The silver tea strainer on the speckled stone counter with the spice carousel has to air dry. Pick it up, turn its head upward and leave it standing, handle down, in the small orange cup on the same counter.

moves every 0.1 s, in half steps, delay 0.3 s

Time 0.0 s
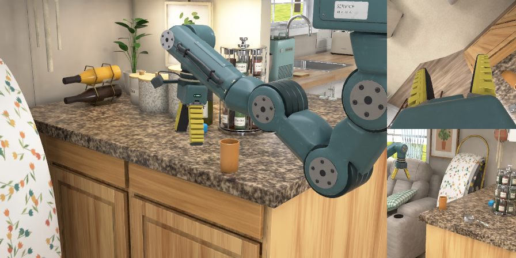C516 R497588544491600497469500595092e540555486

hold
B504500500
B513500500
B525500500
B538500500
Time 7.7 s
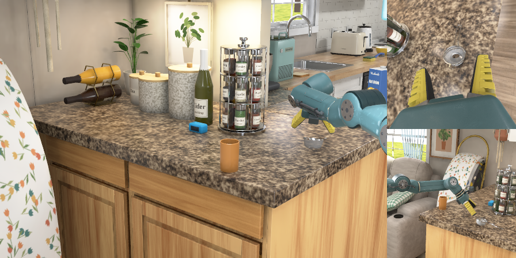C516 R600615664513572568596508474092e602572551

hold
hold
hold
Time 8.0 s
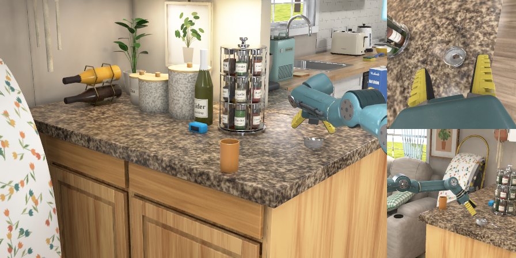C516 R600615664512572568596508474092e602572551

hold
R502508505
R507520515
R511530524
R511534528
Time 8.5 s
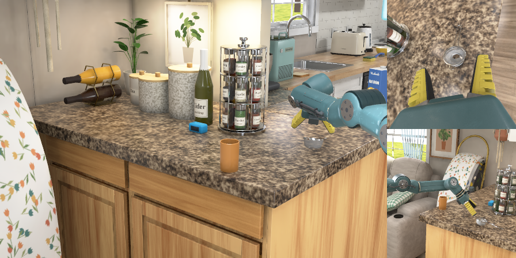C516 R600615664512572568596508474092e602572552

R510538533
R510538533
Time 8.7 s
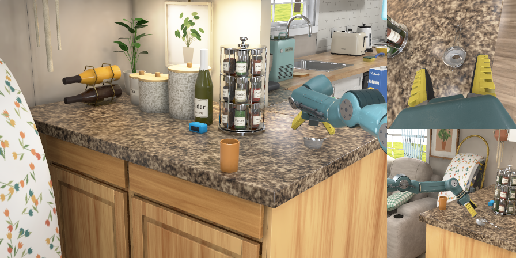C516 R601618666513572568596508474092e602572554

R509532529
R505528522
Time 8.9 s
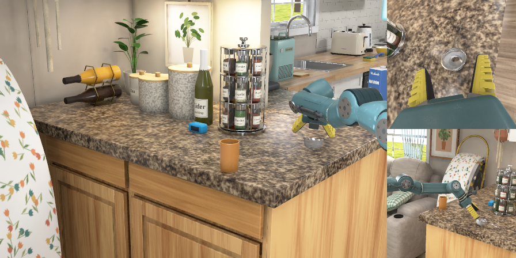C516 R602622670513572568596508474092e602572558

R503518516
R501512513
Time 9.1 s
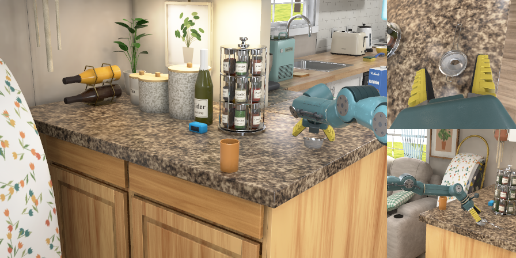C516 R603626673513572568596508474092e602571562

hold
R501502502499500498500
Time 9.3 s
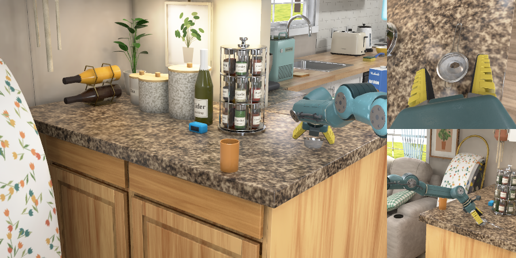C516 R604629676513572568596508474092e602570565

hold
R500498500500500500460
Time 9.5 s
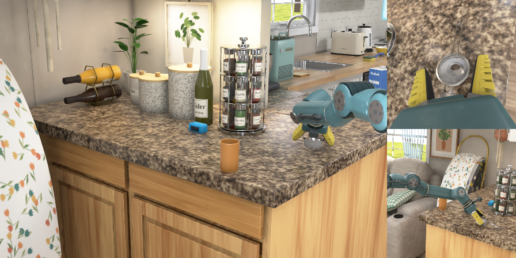C516 R604630677513572568596508474092e602570566

R499500498500500500460
R500502500500500500460
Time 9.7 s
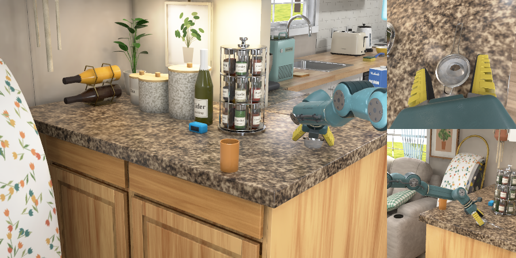C516 R604630677513572568596507474092e602569566

R500500500500500500460
R500498500500500500460
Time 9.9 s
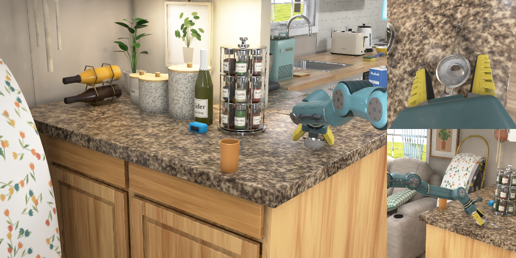C516 R604630677513572568596507474087e602570566

R500502500500500500490
R500500500500500500490
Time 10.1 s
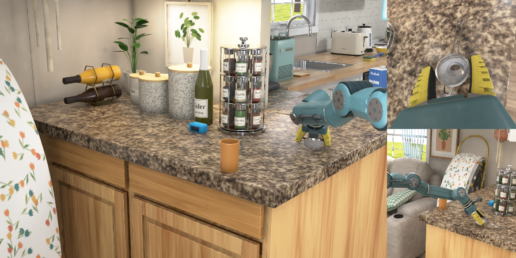C516 R604630677513572568596507474063e602570566

R500500500500500500490
hold
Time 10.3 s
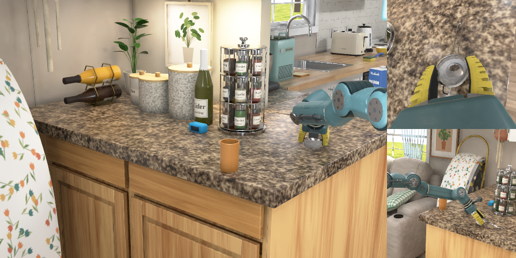C516 R604630677513572568596507474061e602570566

hold
hold
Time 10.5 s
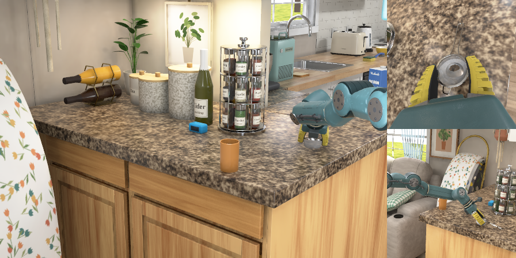C516 R604630677513572568596507474060e602570566

hold
R496484500e499506494
R490464498501500502500e498512486
R480442494501504508500e496516482
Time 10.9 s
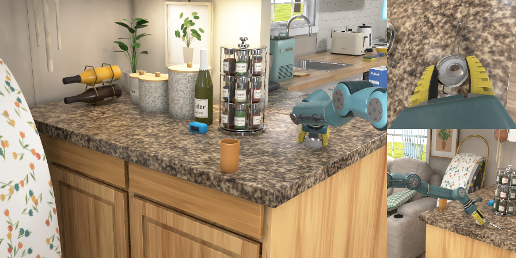C516 R604630677513572568596507474060e602570566

R471430489501508517500e495516478
R459420483502514528500e492512482
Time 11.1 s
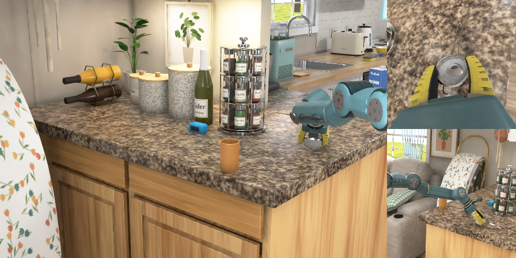C516 R603626676513572568596508474060e601571564

R453414478501520537500e489500481
R445418470499522542500e488492483
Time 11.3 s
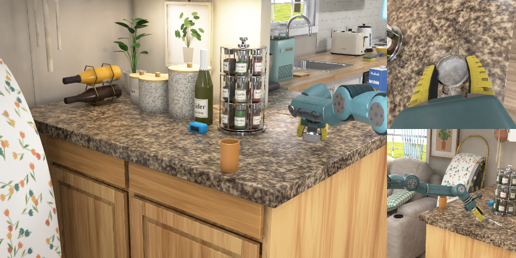C516 R601621676511572568595512472060e601573562

R439422466498524545500e488490483
R432430463495526546500
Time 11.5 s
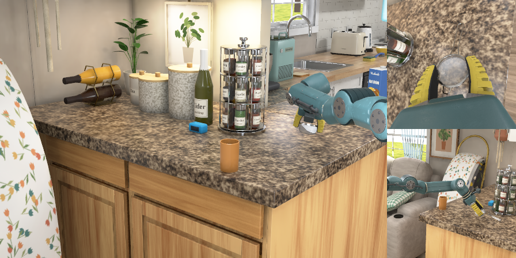C516 R596612674507573568591523466060e600574560

R431432459494526549500
R428438453492526550500
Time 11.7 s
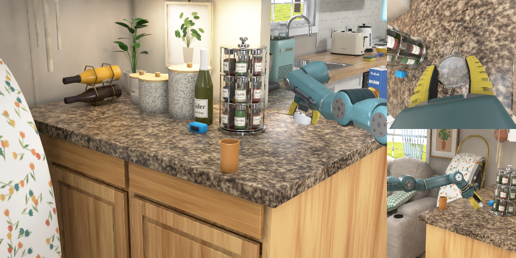C516 R589601669499573568580541457060e599573557

R427446450492528550500
R425450451490528551500
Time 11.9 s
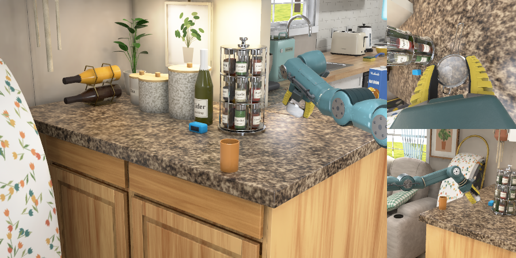C516 R581594664493574567567553448060e597572555

R426454448487526550500
R426460444485526549500
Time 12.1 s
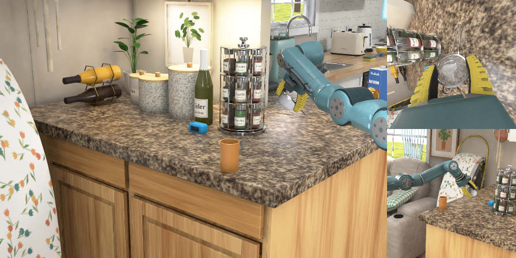C516 R573587659486574566551563441060e595572553

R425466442483526549500
R426470439480526548500
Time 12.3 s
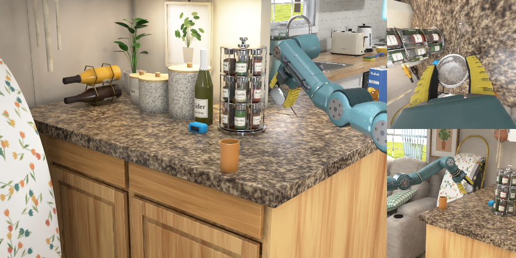C516 R565582653478573564532568434060e594572550

R427474436478526547500
R428480434478526547500
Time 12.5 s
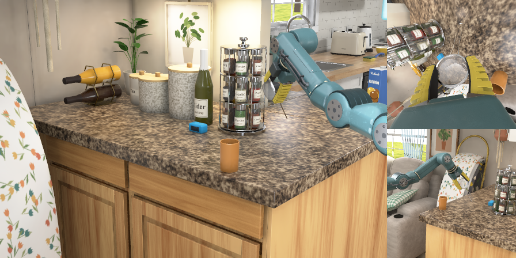C516 R559579648473573563518568429060e592572547

R432486432477526546500
R439494433477522541500
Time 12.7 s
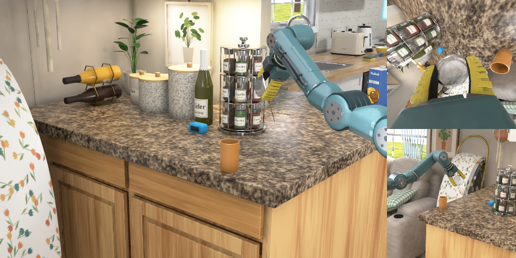C516 R550575640464572560494562422060e590573544

R449498440478518534500
R461502452483514525500
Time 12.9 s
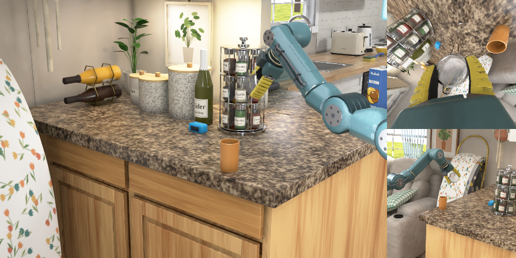C516 R544574634460570559480556419060e589575540

R473504464489510518500
R486504480494504511500
